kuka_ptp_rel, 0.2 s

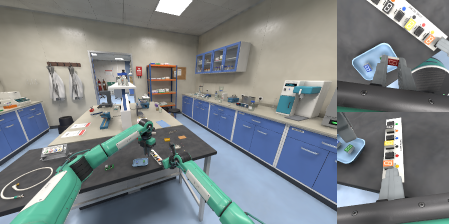R joints 60 -16 -59 54 -126 45 -12, 692 331 21, 34 75 -57, 91 -42 -1, 0. L joints 68 50 -54 79 -108 106 16, 666 431 67, 0 0 -100, -10 -99 0, 18. Torso joints 564. Camera 140 41 552, 87 39 -29, 41 -91 0

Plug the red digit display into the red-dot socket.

L: PTP_REL {A1 2.23, A2 -2.76, A3 -2.91, A4 -2.61, A5 -0.06, A6 -1.24, A7 22.07}
L: GRIP(0.0)
